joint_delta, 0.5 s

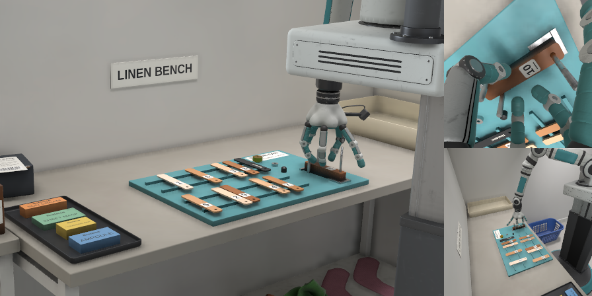R joints 47 64 97 0 19 -124, 402 -369 62, 0 0 -100, 22 98 0, 37, tips 0 -28 146, 98 -32 140, 16 21 146, -16 21 146, -102 -33 138. Torso joints 860. Camera -512 1264 596, 59 -77 -27, -79 -61 3

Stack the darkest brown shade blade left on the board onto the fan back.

R416417615499469585502t500500500i514496490m501501500r499501500l490497491
